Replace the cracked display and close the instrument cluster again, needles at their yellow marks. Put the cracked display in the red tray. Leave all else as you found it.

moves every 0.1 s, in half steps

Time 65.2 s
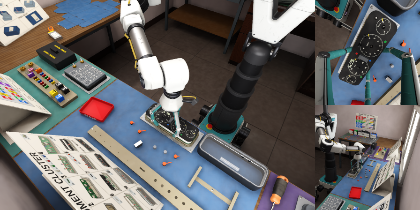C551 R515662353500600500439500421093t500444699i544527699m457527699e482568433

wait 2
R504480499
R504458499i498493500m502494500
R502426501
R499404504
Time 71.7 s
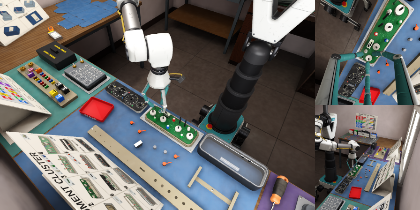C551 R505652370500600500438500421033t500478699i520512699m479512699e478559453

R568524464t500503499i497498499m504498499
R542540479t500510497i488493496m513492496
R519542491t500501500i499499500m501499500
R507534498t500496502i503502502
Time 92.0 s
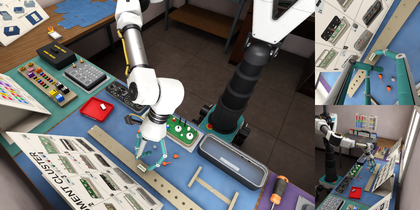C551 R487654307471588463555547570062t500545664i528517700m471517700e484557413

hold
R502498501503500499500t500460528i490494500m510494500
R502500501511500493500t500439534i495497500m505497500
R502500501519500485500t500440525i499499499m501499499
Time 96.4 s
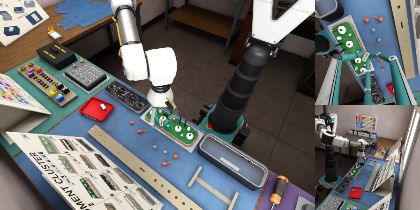C551 R505649349500600500400500490010t500482700i508505698m495505699e479552429

R541508596501364498500e488488572
R542520595500372500500
R534536573502398501500
R521544546502428501500
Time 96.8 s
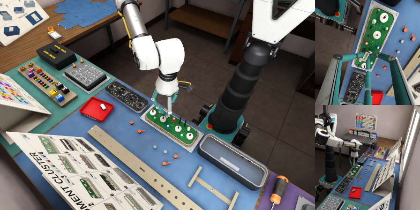C551 R511653364499600500430499429010t500482700i508505698m495505699e477550440

R512536521503460499500
R506520508m502493498
hold
hold
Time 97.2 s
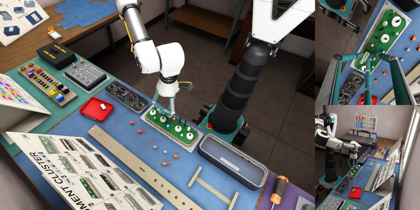C551 R512657366500600500439500421010t500482700i508505698m495505699e477552440

hold
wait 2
R503502499501504503500
R503508499503508503500
R503512499505508504500
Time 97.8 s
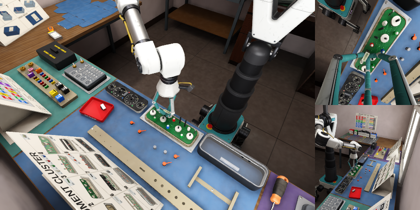C551 R512658365499600501437501422010t500482700i508505698m495505699e477553439

R502512501505506504500t500508498i500496499
R502510501
R502508501
R502506501
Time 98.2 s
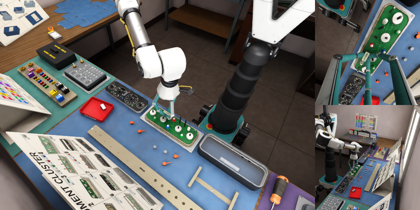C551 R512660365498600504435501424010t500482700i508505698m495505699e478554437

hold
hold
Rt500506498i500497500m501496499
Rt500502500i500499500m500498500
Rt500499500i501500500m499500500
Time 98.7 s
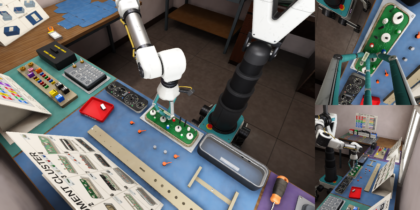C551 R512660365498600504435501424011t500481700i508505698m495505699e478554437

Rt500499500i501501500m499501500
Rt500499500i502501500m498501500
Rt500498499i503502500m497502500
Rt500495500i508504501m492505501
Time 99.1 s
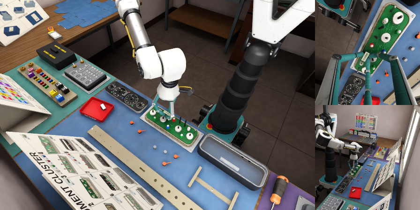C551 R512660365498600504435501424014t500479700i510506698m494505698e478554437

Rt500496500i510505501m486507501
Rt500499500i511506502m485507501
Rt500503499i506504501m492503500
R504492501i500501500m500499500
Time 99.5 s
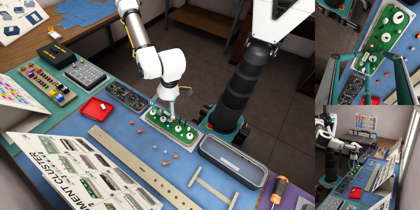C551 R512661365498600504435501424034t500478699i520512699m479512699e478554437

R504468501t500502500i498499500
R502444501
R503448499
hold
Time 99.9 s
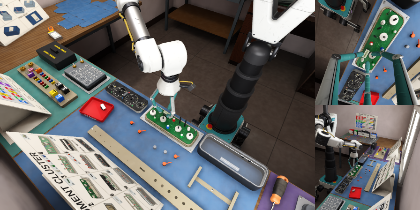C551 R511654365498600503435501424030t500479699i518511699m481511699e477551438

R504488501
hold
hold
hold
R504496501t500505500i496498500m504498500
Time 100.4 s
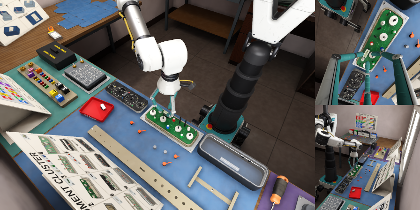C551 R512653366498600504435501424029t500479700i518511699m482510699e477551439

R506494502
R507496504498498499500t500505500i496498500m504498500
R507502504t500505500i496498500m504498500
R505506504496496499500t500505500i496497500m504498500
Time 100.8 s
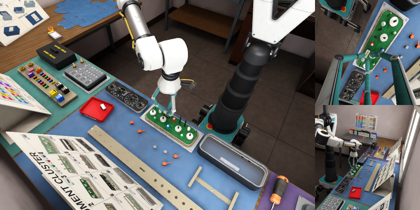C551 R512653366498600503436501423018t500485700i513508699m486508699e477551439

R505510504497496497500t500505500i496497500m504498500
R503510503497496497500t500505500i496497500m504498500
R504510501497496497500t500505500i496498500m504498500
R504508501t500505500i496498500m504498500
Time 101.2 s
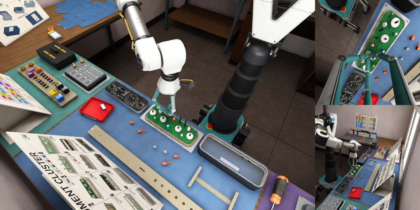C551 R513655366500600501438500422004t500493699i508504699m492505699e477552441

R504508501498498499500t500505500i496498500m504497500
R502508501i496498500m504497500
R502508501i496497500m504497500
R503512499t500505498i494496498m505497498
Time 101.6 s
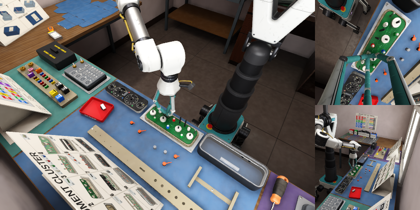C551 R513657366500600500438500421000t500495700i506503701m494504700e477552441

R504518499t500507498i493496497m506496497
R504522501m507496497
R502526501t500510496i489493495m511493495
R501526503t500512495i485490493m515491493
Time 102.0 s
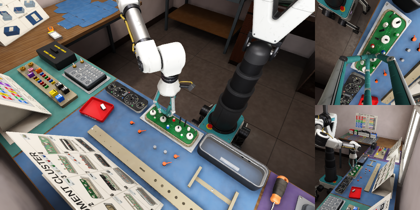C551 R513657366500600500438500421000t500496699i505504699m495503699e477553441

R502522501m515491494
R501506503
R501490503
R501488503
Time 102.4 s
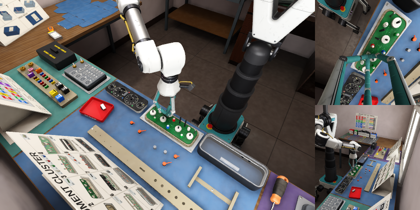C551 R513657366500600500438500421000t500496699i504503699m495503699e477553441

hold
R504490501
hold
hold
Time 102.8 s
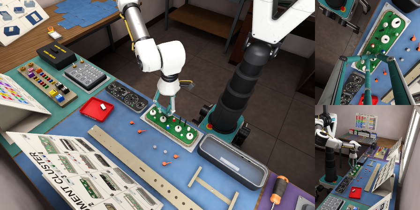C551 R513656366500600500438500421000t500496699i504503699m495503699e477553441

hold
R499488502t500506498i492494496m508495496
R494480505t500477503i517509502m483509502
R479474512t500449503i546526502m454526502e496478526
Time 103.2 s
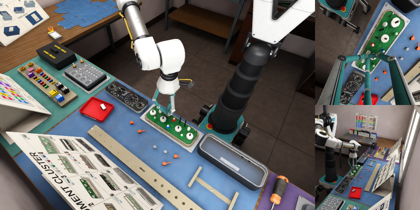C551 R512654367500600500438500421019t500482701i513508700m487508700e477552442

R466474521t500441500i554531500m446531500e497478537
R449480528t500460497
R439484534
R431490540
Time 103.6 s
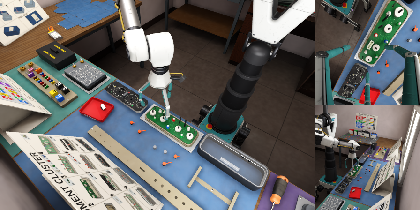C551 R503651371500600500438500421126t500430700i560535699m440535699e477549449

R431492541
R429496541
R429496541
R429498541
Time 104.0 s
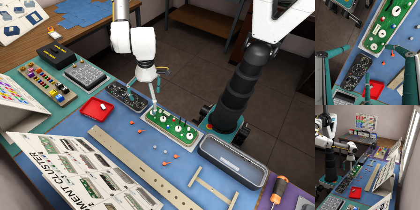C551 R491651378500600500438500421127t500430700i560535699m440535699e477548460

R429498541
R429498541
R429498541
R429500541
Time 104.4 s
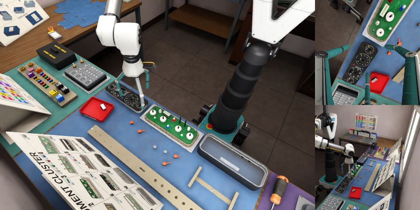C551 R478651385501600500438500421127t500430700i560535699m440535699e479547468

R429504541
R429512541e507498525
R434520538e506500521
R446528532e504502514
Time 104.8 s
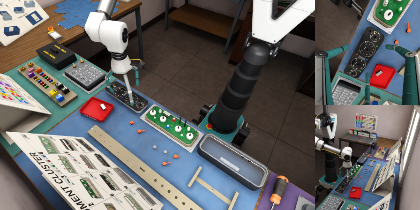C551 R466654392501600500438500421127t500430700i560535699m440535699e480547473

R459534525
R476536516
R487532507
R497520503
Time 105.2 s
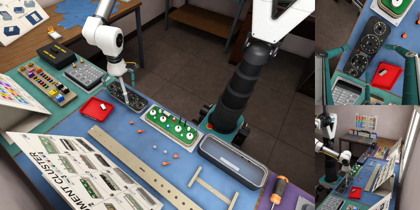C551 R461660395500600500438500421127t500430700i560535699m440535699e480548473

hold
hold
R504498501
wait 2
R504514499
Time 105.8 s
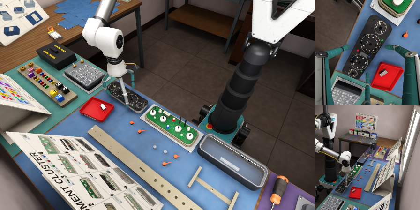C551 R461661395500600500438500421127t500430700i560535699m440535699e480549473

R505530497500502500500
R505538497
R503534499
R503522499
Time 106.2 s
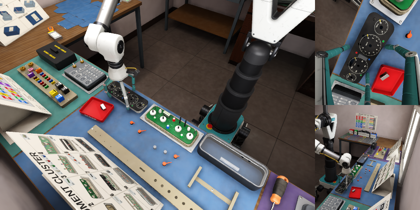C551 R461666394500600500438500422127t500430700i560535699m440535699e480551471

hold
R502500501499500502500
hold
hold
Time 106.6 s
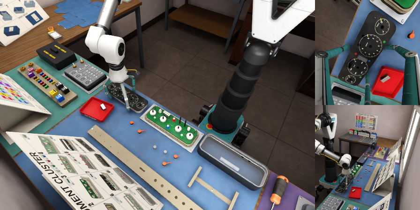C551 R461668394500600500438500422127t500430700i560535699m440535699e480551470

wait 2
Rt500503500i497498500m503498500
Rt500508500i492495500m508495500
Rt500512500i489494500m511494500
Rt500512500i489494500m511494500
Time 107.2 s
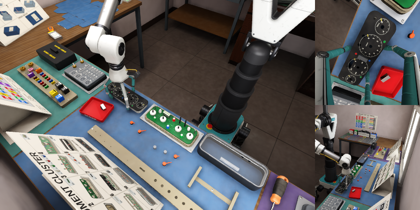C551 R461668394500600500438500422109t500438700i553530699m447530699e480551470

Rt500501500i498499500m502499500
Rt500503500i495497500m505497500
Rt500506500i492495500m508495500
Rt500509500i490494500m510494500
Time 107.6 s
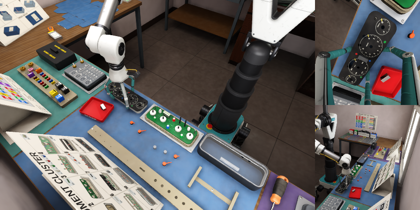C551 R461668394500600500438500422096t500443700i546527699m454527699e480551470

Rt500510500i492494500m508494500
Rt500510500
Ri495494500m504494500
Ri496493500m504493500
hold
R503490499
R503478499
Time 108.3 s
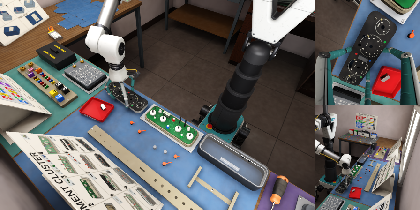C551 R461667394500600500438500422092t500443700i543526700m457527700e480551470

R503456499
R504434499i497493499m503493499
R506408500
R507386498
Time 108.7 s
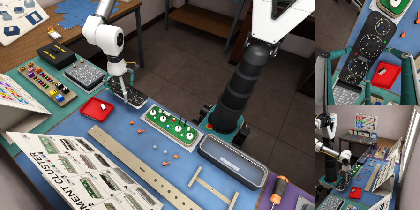C551 R461656394500600500438499422092t500443700i543526699m457526699e480548474

R519380487
R538390472e499468504
R565418453i498492500m502493500e493478477
R590452433e487488454
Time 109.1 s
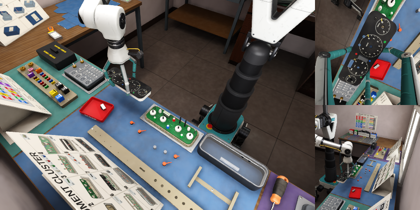C551 R468639389500600500438499422092t500443700i543526699m457526699e481543475

R606478422e483498432
R614492416
R614496414500498500500
R617498413
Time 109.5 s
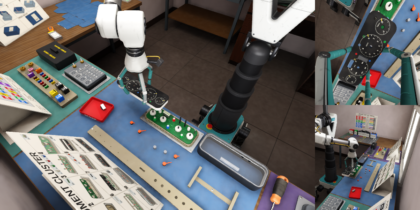C551 R486638375499600500438500422092t500443700i543526699m457526699e478543462

R617498413
R616498414e496504390
R614502416
R609512418
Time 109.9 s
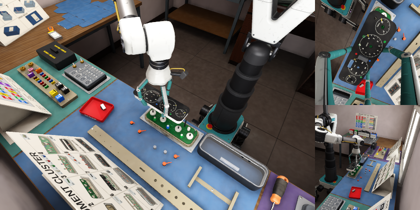C551 R505639360499600500438500421092t500443700i543526699m457526699e476544443

R590532433
R559558459
R531572482
R512568495
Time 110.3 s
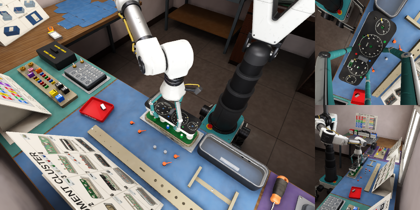C551 R515647353499600500438500421092t500443700i543526699m457526699e478549429

R504550501
R502526501
hold
R503500499
